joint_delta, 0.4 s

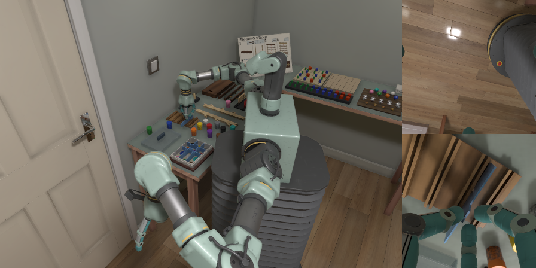R joints 73 74 -80 92 -126 101 11, 439 -503 57, 0 0 -100, -91 41 0, 14, tips 0 -15 146, 13 7 146, -13 7 147. L joints 133 82 -105 126 -121 138 -75, 306 402 266, 0 0 -100, 35 -94 0, 142, tips 0 82 147, 71 -41 147, -71 -41 147. Torso joints 334. Base. Camera 107 863 966, 15 -79 -60, -99 -17 -2

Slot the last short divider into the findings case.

R489498500498503484507500t500500500i500500499m500500499 B500500500
